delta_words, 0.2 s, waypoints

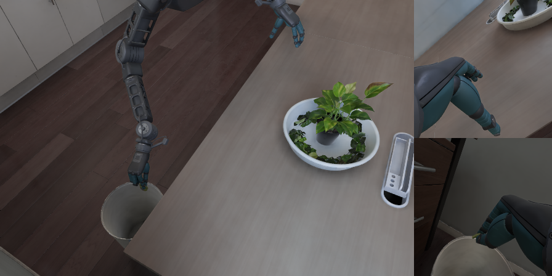R -294 1038 626, 3 90 -43, -35 -39 -85, 0, tips 15 37 125, 17 49 125, 6 44 71, -10 41 63. L 292 705 1106, -1 100 -1, -82 0 58, 96, tips 15 12 123, 21 -106 124, 4 -106 125, -13 -107 122. Base. Camera 1558, -3 77 64, 100 4 0

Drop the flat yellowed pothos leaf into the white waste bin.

R left 25 down 49 away 2 tipnear 1 cw 3 tipleft 2t501505500i500500499m500500500r500500500 L right 0 B499500500
